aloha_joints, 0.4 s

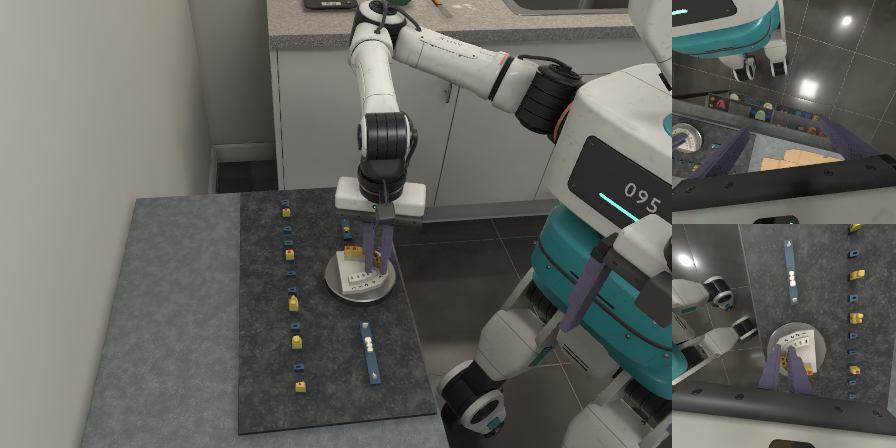R joints 107 57 -102 121 -78 88 12, 375 -231 924, -4 2 -100, 77 -64 -4, 13. L joints 121 39 -82 115 124 -103 82, 322 137 1094, 0 0 -100, 0 100 0, 128. Torso joints 316. Camera 746 226 1584, -38 -61 -70, -86 51 3
[2.115, 0.682, -1.436, 2.012, 2.172, -1.798, 1.430, 1.00, 1.872, 1.002, -1.777, 2.105, -1.368, 1.532, 0.203, 0.10, 0.316]

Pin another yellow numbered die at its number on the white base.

[2.116, 0.682, -1.435, 2.013, 2.172, -1.798, 1.431, 1.00, 1.868, 1.002, -1.779, 2.106, -1.372, 1.529, 0.203, 0.22, 0.316]
